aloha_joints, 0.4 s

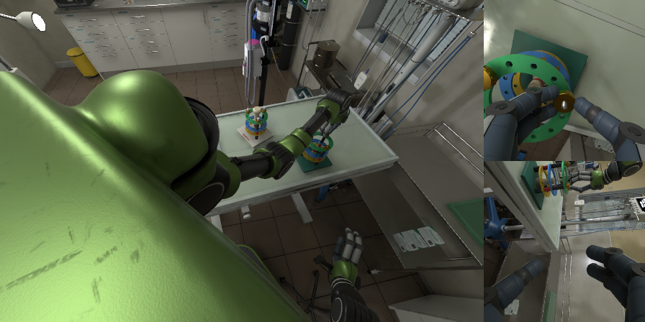R joints -25 -36 144 0 -68 1, 408 -72 197, 90 40 -17, 16 7 99, 49, tips 0 -34 145, 12 33 146, -12 33 146. L joints 5 44 65 9 -70 167, 773 261 168, 0 0 -100, 99 -15 0, 17, tips 0 19 145, 12 -14 147, -12 -15 147. Torso joints 655. Base. Head 52 57. Camera 76 56 812, 34 43 -84, 79 -62 0
[0.080, 0.765, 1.136, 0.156, -1.216, 2.910, 0.13, 0.000, 0.019, 0.145, 0.012, -0.014, 0.147, -0.012, -0.015, 0.147, -0.432, -0.620, 2.510, -0.004, -1.186, 0.012, 0.39, 0.000, -0.034, 0.145, 0.012, 0.033, 0.146, -0.012, 0.033, 0.146, 0.655, 0.000, 0.000, 0.000, 0.907, 0.987]

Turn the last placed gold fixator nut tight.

[0.143, 0.872, 0.936, 0.584, -1.423, 2.149, 0.00, 0.000, 0.006, 0.140, 0.012, -0.004, 0.143, -0.012, -0.008, 0.144, -0.433, -0.620, 2.510, -0.005, -1.186, 0.013, 0.39, 0.000, -0.034, 0.145, 0.012, 0.033, 0.146, -0.012, 0.033, 0.146, 0.655, 0.000, 0.000, 0.000, 0.906, 0.987]
